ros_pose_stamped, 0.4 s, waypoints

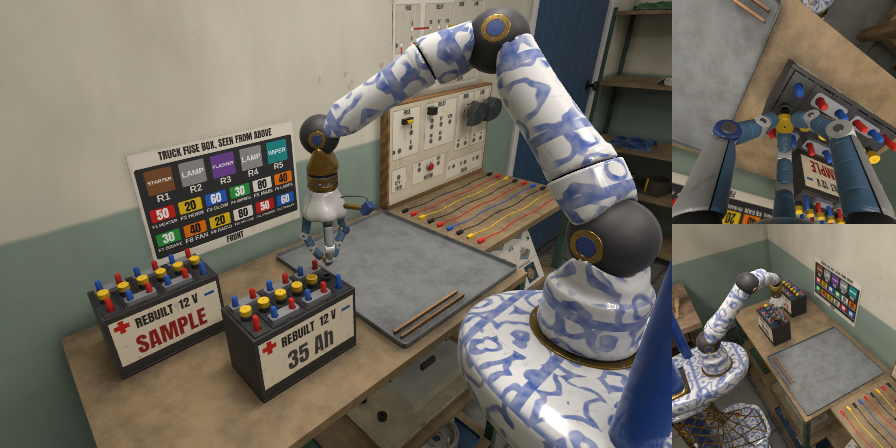R 506 165 219, -1 0 -100, -1 100 0, 17, tips 0 -16 146, 15 9 146, -13 9 146. Base. Camera -104 615 666, 71 -55 -45, -63 -77 -4
pose: {position: {x: 0.5062, y: 0.1650, z: 0.2194}, orientation: {x: 0.004, y: -1.000, z: 0.000, w: 0.003}}
gripper: {position: 0.0171}
thumb: {thumb_x: 0.0000, thumb_y: -0.0160, thumb_z: 0.1463}
index: {index_x: 0.0155, index_y: 0.0086, index_z: 0.1461}
middle: {middle_x: -0.0134, middle_y: 0.0086, middle_z: 0.1464}
base: {forward: 0.0000, left: 0.0000, turn_left: 0.000}

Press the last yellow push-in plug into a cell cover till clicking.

pose: {position: {x: 0.5101, y: 0.1681, z: 0.2180}, orientation: {x: 0.003, y: -1.000, z: -0.001, w: 0.002}}
gripper: {position: 0.0026}
thumb: {thumb_x: 0.0000, thumb_y: -0.0020, thumb_z: 0.1391}
index: {index_x: -0.0025, index_y: -0.0004, index_z: 0.1361}
middle: {middle_x: 0.0031, middle_y: -0.0017, middle_z: 0.1366}
base: {forward: 0.0000, left: 0.0001, turn_left: 0.000}
